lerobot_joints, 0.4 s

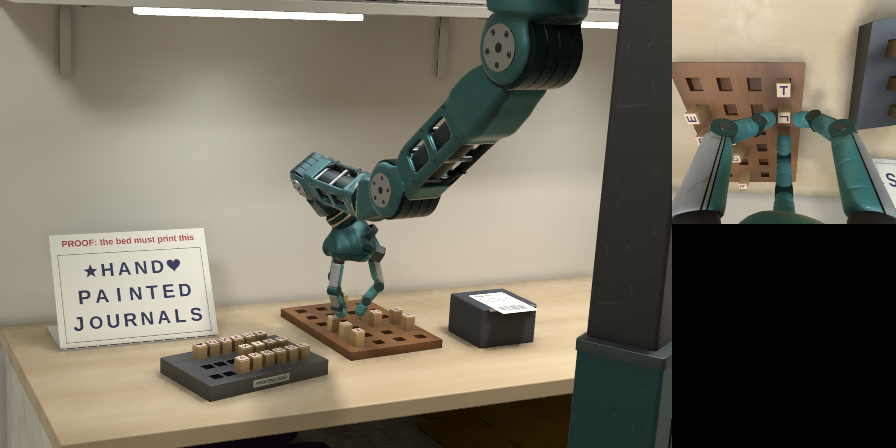R joints 23 41 50 -35 -112 -64, 498 -237 74, 0 0 -100, 83 56 0, 25, tips 0 -21 153, 18 10 153, -18 10 153. Torso joints 751. Base. Camera -545 1348 649, 55 -81 -22, -82 -57 5
{"j1.pos": 22.5, "j2.pos": 41.5, "j3.pos": 50.0, "j4.pos": -35.3, "j5.pos": -111.7, "j6.pos": -64.1, "grip.pos": 17, "thumb_x.pos": 0.0, "thumb_y.pos": -21.0, "thumb_z.pos": 152.9, "index_x.pos": 17.9, "index_y.pos": 10.3, "index_z.pos": 152.6, "middle_x.pos": -17.9, "middle_y.pos": 10.4, "middle_z.pos": 152.7, "t1.pos": 751.0, "forward.pos": 0.0, "left.pos": 0.0, "turn_left.pos": 0.0}

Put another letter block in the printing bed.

{"j1.pos": 22.5, "j2.pos": 42.1, "j3.pos": 45.8, "j4.pos": -34.5, "j5.pos": -108.7, "j6.pos": -61.8, "grip.pos": 17, "thumb_x.pos": 0.0, "thumb_y.pos": -21.0, "thumb_z.pos": 153.0, "index_x.pos": 18.0, "index_y.pos": 10.8, "index_z.pos": 152.7, "middle_x.pos": -18.2, "middle_y.pos": 9.9, "middle_z.pos": 152.8, "t1.pos": 751.0, "forward.pos": 0.0, "left.pos": 0.0, "turn_left.pos": 0.0}
